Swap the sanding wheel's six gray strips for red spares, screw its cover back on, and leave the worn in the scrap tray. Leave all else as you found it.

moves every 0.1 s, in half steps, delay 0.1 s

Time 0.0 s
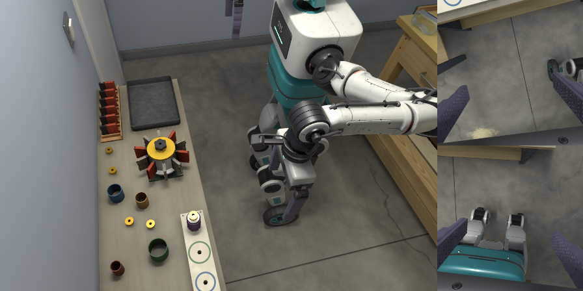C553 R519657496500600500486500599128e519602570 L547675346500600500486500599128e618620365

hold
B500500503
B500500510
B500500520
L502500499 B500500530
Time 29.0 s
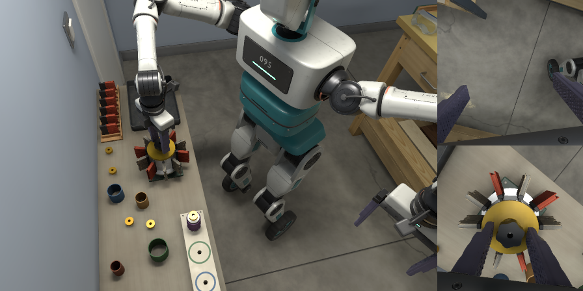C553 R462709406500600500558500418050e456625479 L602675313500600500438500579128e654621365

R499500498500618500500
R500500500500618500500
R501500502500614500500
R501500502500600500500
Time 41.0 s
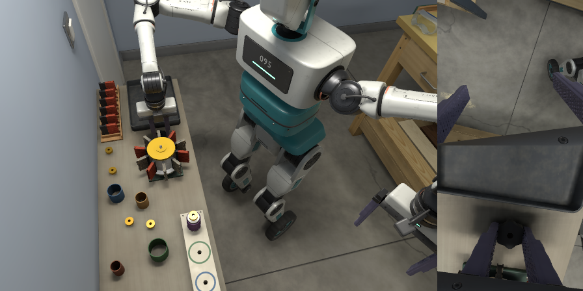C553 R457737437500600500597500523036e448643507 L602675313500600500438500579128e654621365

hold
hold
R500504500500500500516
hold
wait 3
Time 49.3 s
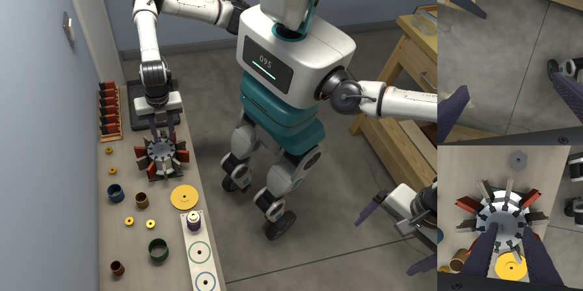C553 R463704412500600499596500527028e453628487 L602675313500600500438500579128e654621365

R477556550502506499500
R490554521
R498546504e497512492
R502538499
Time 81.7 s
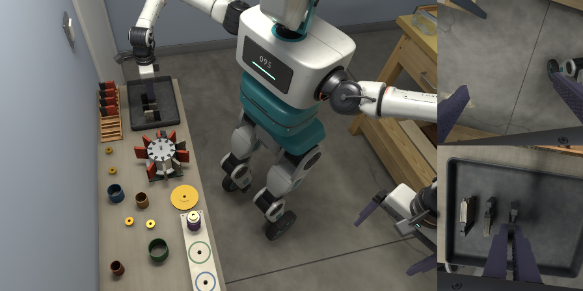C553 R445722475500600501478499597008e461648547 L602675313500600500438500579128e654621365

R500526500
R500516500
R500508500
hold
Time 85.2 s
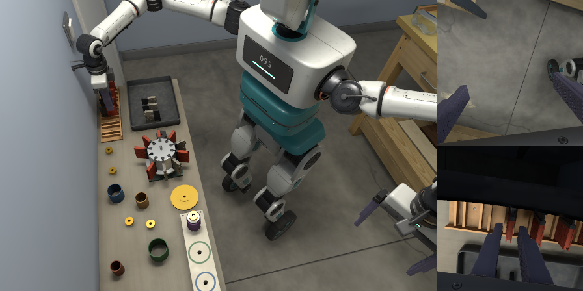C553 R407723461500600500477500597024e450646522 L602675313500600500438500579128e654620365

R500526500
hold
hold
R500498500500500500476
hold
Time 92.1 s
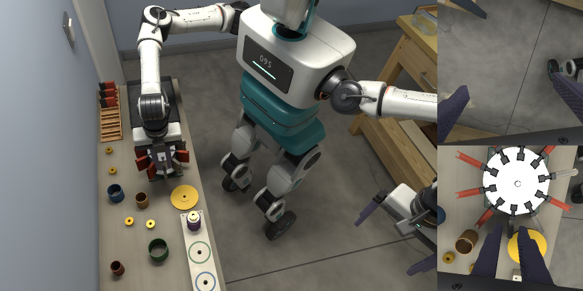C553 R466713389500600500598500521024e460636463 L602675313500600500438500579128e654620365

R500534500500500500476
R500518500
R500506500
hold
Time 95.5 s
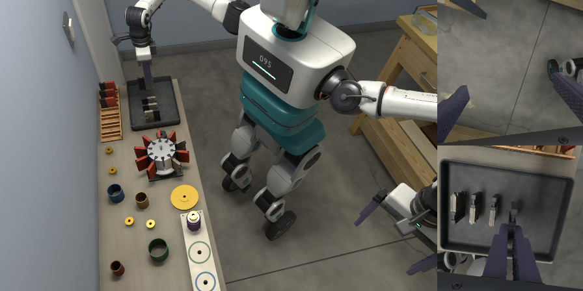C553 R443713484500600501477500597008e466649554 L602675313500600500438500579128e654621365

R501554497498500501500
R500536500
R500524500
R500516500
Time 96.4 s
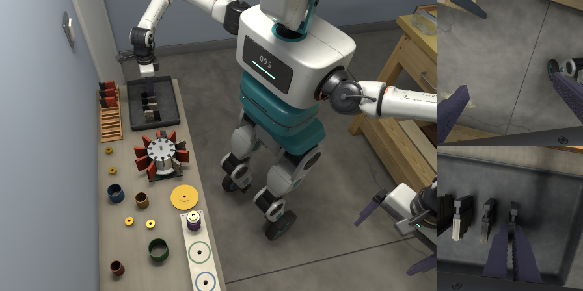C553 R443729484500600500477500597008e466652554 L602675313500600500438500579128e654621365

hold
hold
R500498500
R500492500
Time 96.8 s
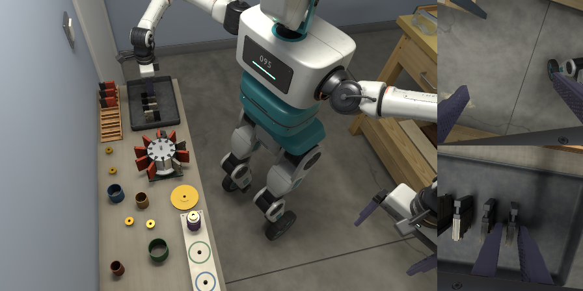C553 R443729484500600500477500597024e466652554 L602675313500600500438500579128e654621365

R500482500
R500466500
R494454499
R464452488e487482482
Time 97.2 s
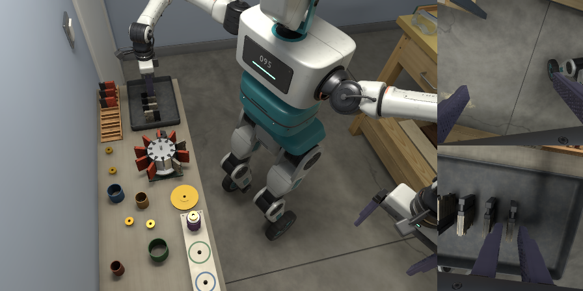C553 R442723484500600500477500597024e466651555 L602675313500600500438500579128e654621365

R429456478e470476464
R405472473e460474445
R395490469
R394500468
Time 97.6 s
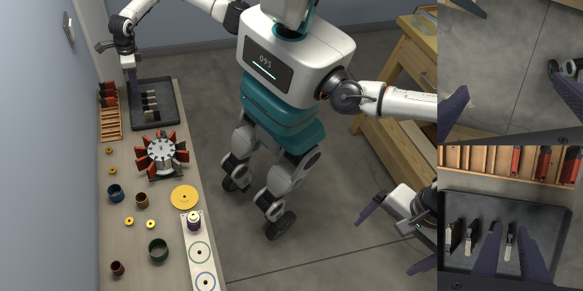C553 R426716479500600500477500597024e461647547 L602675313500600500438500579128e654621365

R398506470
R418514476
R447518484
R474514493
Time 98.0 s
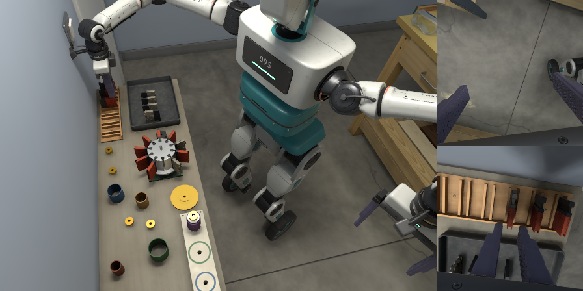C553 R408717473501600500477500597024e453645532 L602675313500600500438500579128e654621365

hold
hold
hold
R500518500
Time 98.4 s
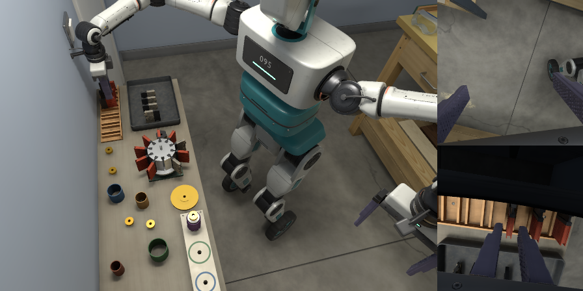C553 R405718472500600500477500597024e452646530 L602675313500600500438500579128e654621365

R500536500
R498544501
R500540500
R500524500
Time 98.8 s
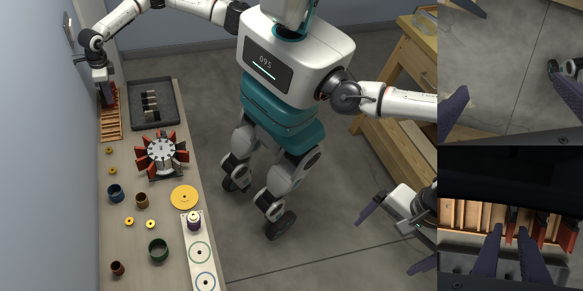C553 R405726472500600500477500597024e452648530 L602675313500600500438500579128e654621365

R500508500
hold
R500500500499502498476
hold
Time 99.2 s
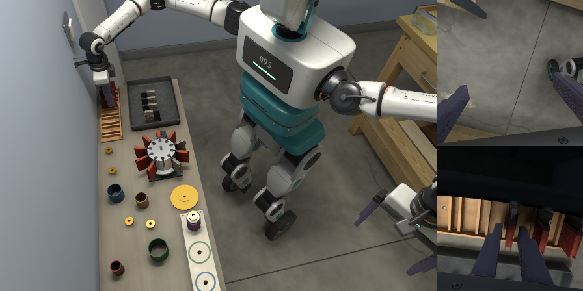C553 R405728472500600500477500597024e452649530 L602675313500600500438500579128e654621365

R502500499500500500500
hold
hold
hold
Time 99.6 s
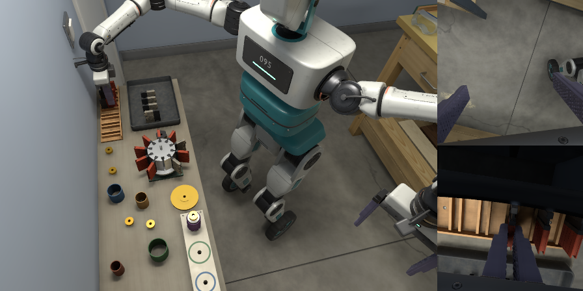C553 R405728472500600500478500597008e452649530 L602675313500600500438500579128e654621365

hold
hold
R500490500
R500480500
R500466500
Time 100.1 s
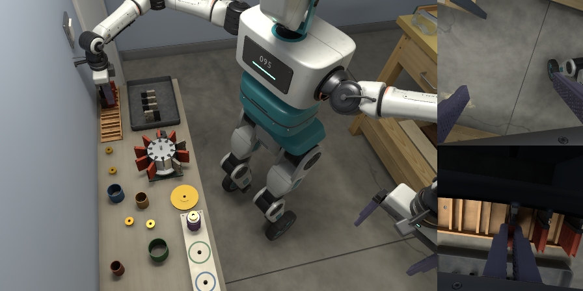C553 R405727472500600500478500597008e452649530 L602675313500600500438500579128e654621365

R501450502
R511422502e505474508
R526400500500502500500e509466514
R541398483500512500500e509462506
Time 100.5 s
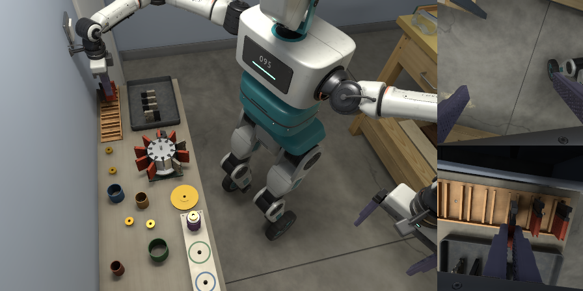C553 R407713472500600500478500597008e452645531 L602675313500600500438501579128e654621365

R552412462502524499500e502464489
R558444435502536499500
R562474411499546498500
R563492401499550498500
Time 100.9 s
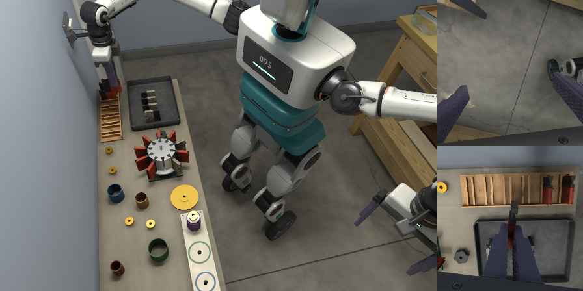C553 R418697462499600500499500600008e453638529 L602675313500600500438500579128e654621365

R562498399499552498500
R563500398499554498500
R564502400500554500500e493478422
R563500401500554500500e498476418
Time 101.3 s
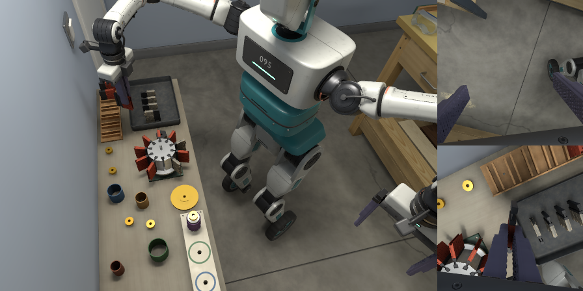C553 R433696440500600501538499593008e450634514 L602675313500600500438501579128e654621365

R562500399498554501500e503480415
R562500399497554499500
R562500399497552499500
R562500399498552501500
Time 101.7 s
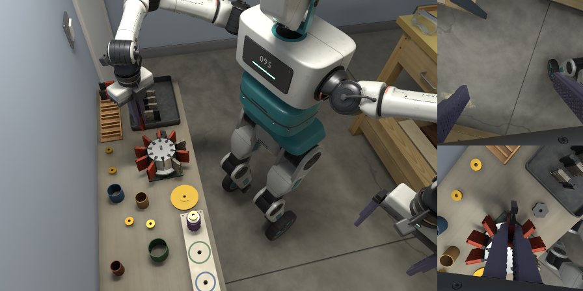C553 R447696418500600501571500570008e451630495 L602675313500600500438501579128e654621365

R563502401498554501500
R561506402498554501500
R557516407498550501500e539498409
R543532430498536501500e531508433
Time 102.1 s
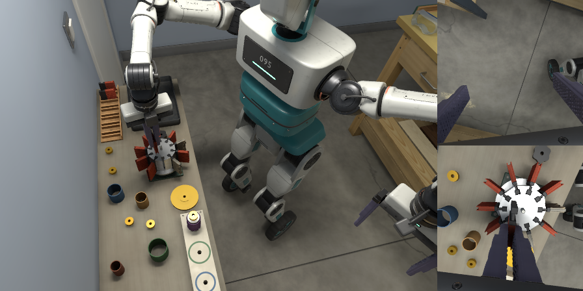C553 R461697396500600501593500536008e457628473 L602675313500600500438501579128e654621365

R525544458497522499500e516516462
R508536483e504514483
R501522497e496512498
R500516500500500500500
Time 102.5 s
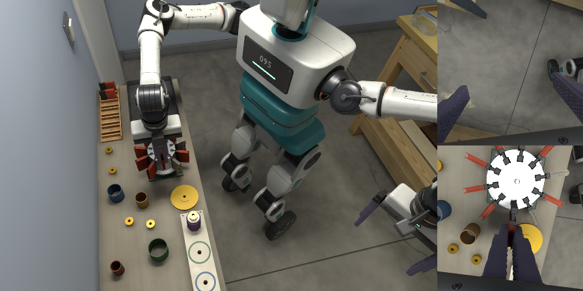C553 R466705388500600500597500523008e462630463 L602675313500600500438501579128e654621365

R500514500
R500508500
hold
hold
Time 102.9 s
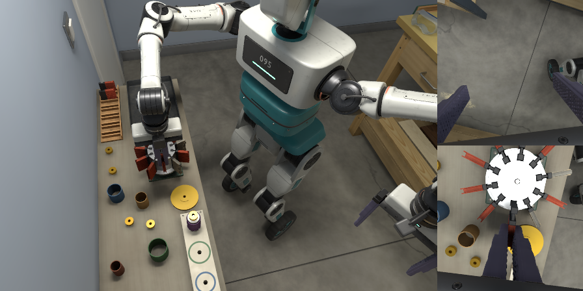C553 R466707388500600500597500523008e462632463 L602675313500600500438500579128e654621365

R498520501
R500540500
R500554500
R500556500
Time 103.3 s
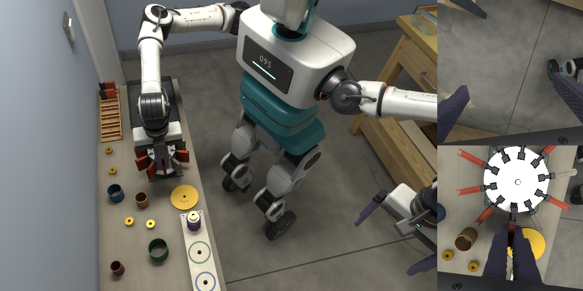C553 R466712388500600500597500523008e461634462 L602675313500600500438500579128e654621365

R500544500
R500526500
R500510500
hold
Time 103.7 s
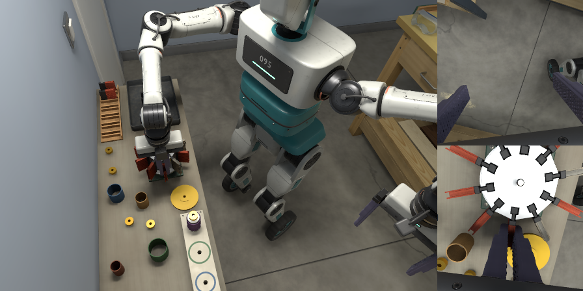C553 R466721388500600500597500523008e461639461 L602675313500600500438500579128e654621365

hold
R500504500500500500516
hold
hold
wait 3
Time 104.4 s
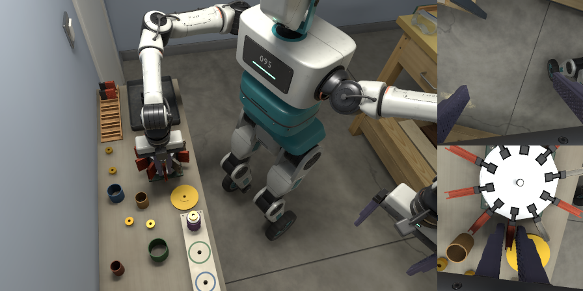C553 R466721388500600500597500523024e461639461 L602675313500600500438500579128e654621365

R500496500
R500488500
R500476500
R500458500
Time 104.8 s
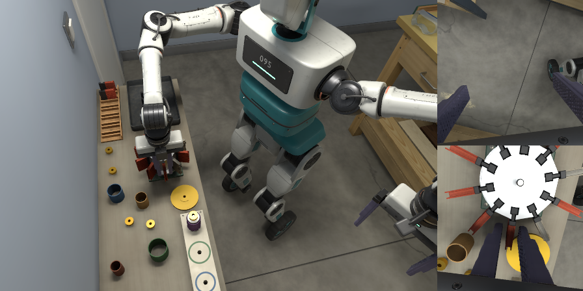C553 R466720388500600500597500523024e461639462 L602675313500600500438500579128e654621365

R502446503500494500500
R520454513500462500500
R537472524500430500500
R543498527500420500500
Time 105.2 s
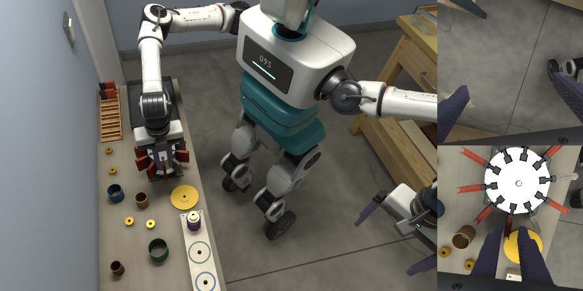C553 R468711389500600500594500534024e460634464 L602675313500600500438500579128e654621365

R538520526500428500500e491504513
R523536514502456499500
R508542505
R501542502
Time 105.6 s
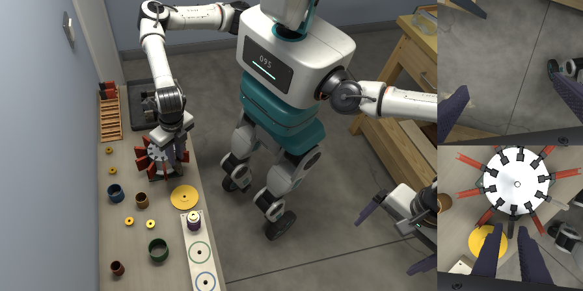C553 R475714394500600500566501575024e458635467 L602675313500600500438500579128e654621365

R500534500500500500476
R500518500
R500506500
hold
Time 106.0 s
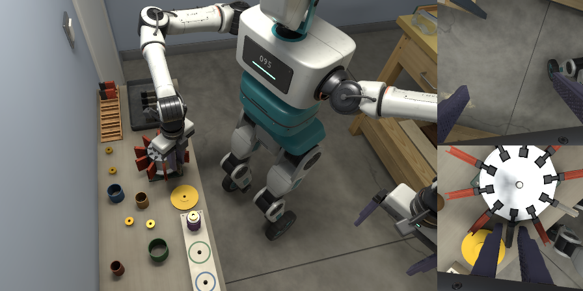C553 R475721394500600500565500576024e458638466 L602675313500600500438500579128e654621365

R500500500
hold
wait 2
R500486500
R500470500
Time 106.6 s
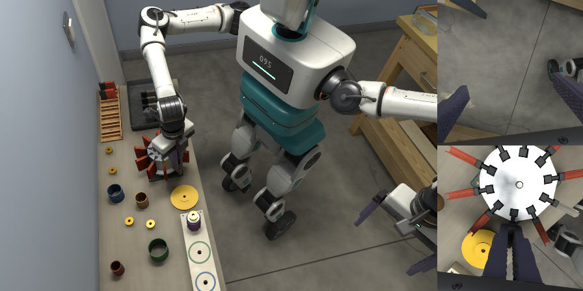C553 R475721394500600500565500576008e458638466 L602675313500600500438500579128e654621365

R500450500
R500436500
R500426500
R499428506500498500500
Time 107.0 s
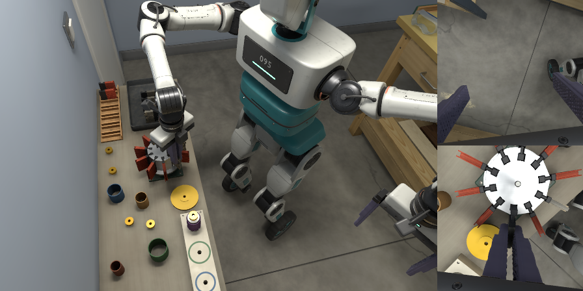C553 R475713394500600500566500576008e459634467 L602675313500600500438500579128e654621365

R485438540500490500500
R474450578502480499500
R464470603502472499500e470484602
R460490613502468499500
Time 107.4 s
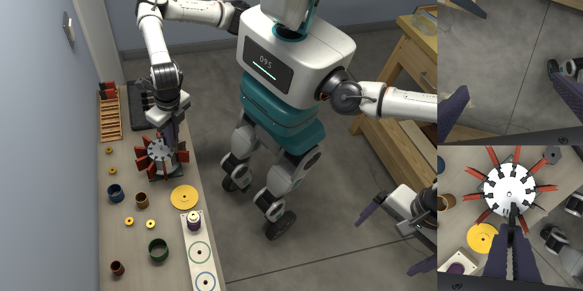C553 R472697403500600500559501581008e456628477 L602675313500600500438500579128e654621365

R461500615502468499500
R462502616502468499500
R461502617503468501500
R461502617503468501500e506520617
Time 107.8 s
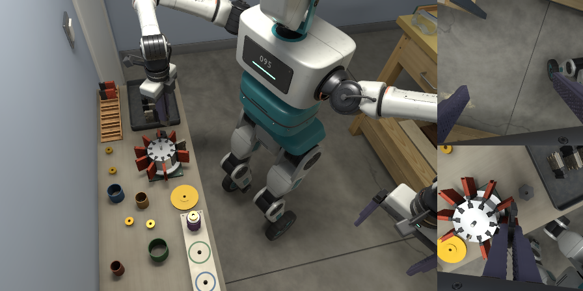C553 R463695428500600499538501592008e450629502 L602675313500600500438500579128e654621365

R460500616502468499500e516522615
R460500616502468499500e524530613
R460502616503468501500e531534606
R461502617503468501500e540536600
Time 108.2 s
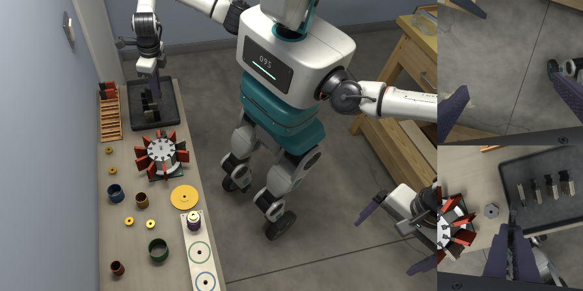C553 R456695450500600499518501598008e453635529 L602675313500600500438500579128e654621365

R461502617503468501500
R460506616503468501500
R462526607503470501500
R467554594503476501500
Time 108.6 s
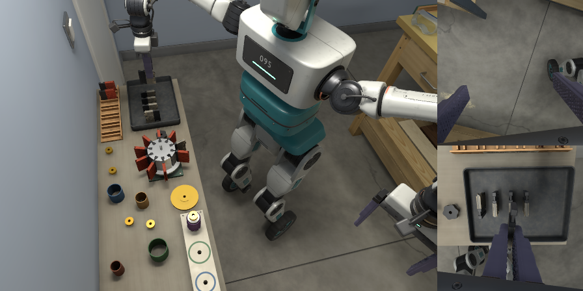C553 R446696478500600499490501600008e463644550 L602675313500600500438500579128e654621365

R478586562503484501500
R489606528
R496600509501498502500
R499580503
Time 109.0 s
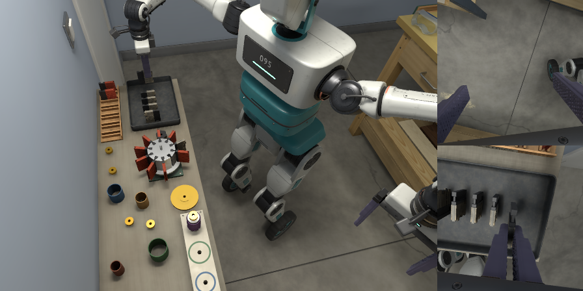C553 R441713492500600500478500598008e471652560 L602675313500600500438500579128e654621365

R500556500
R500538500
R499524498
R500516500
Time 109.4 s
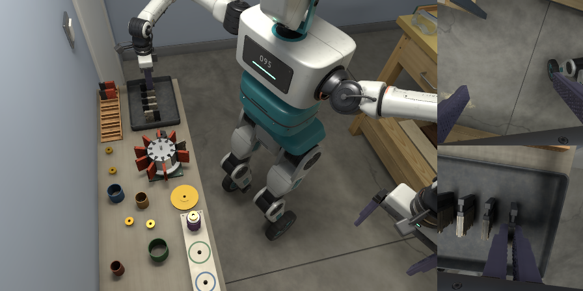C553 R441726492500600500478500597008e472653560 L602675313500600500438500579128e654621365

R500508500
hold
hold
R500500500500500500516
hold
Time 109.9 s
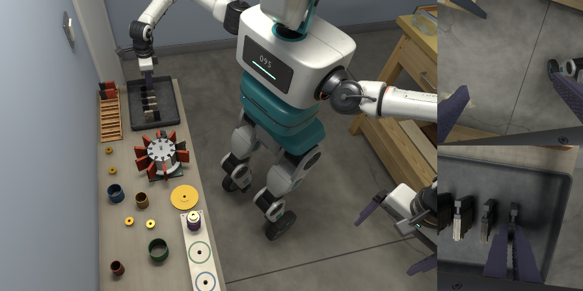C553 R440729492500600500478500598008e472653560 L602675313500600500438500579128e654621365

hold
hold
R500496500
R500488500
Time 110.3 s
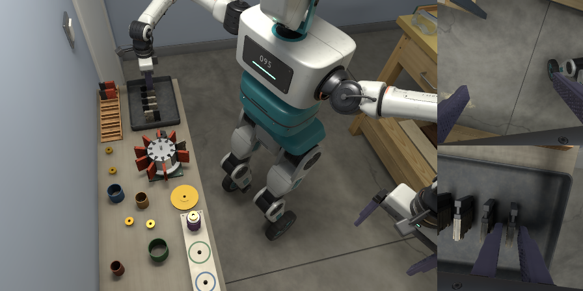C553 R440729492500600500478500597024e472653560 L602675313500600500438500579128e654621365

R500474500
R500460500
R479452497
R445452488
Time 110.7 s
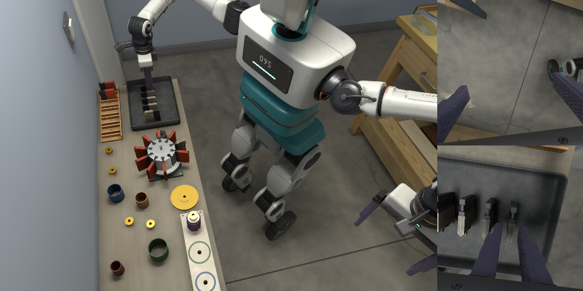C553 R440723492500600500478500598024e472653561 L602675313500600500438500579128e654621365

R413464479e458476456
R397482475e452470443
R394496475500498500500e450476437
R392502476
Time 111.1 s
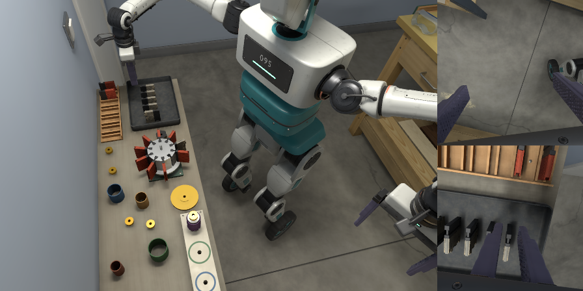C553 R424716488500600500478500597024e464648552 L602675313500600500438501579128e654620365

R406510479
R431518485
R460518492
hold
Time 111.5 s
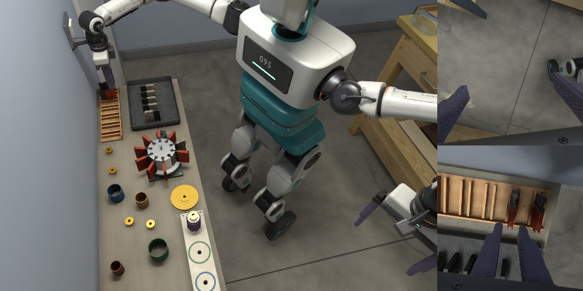C553 R406717484501600500477500597024e455646538 L602675313500600500438500579128e654621365

R497504499
hold
hold
R500518500
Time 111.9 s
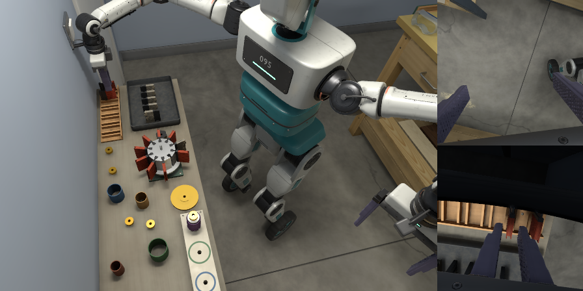C553 R402719483500600500477500597024e455646537 L602675313500600500438500579128e654621365

R500534500
R500542500
R500540500
R500526500
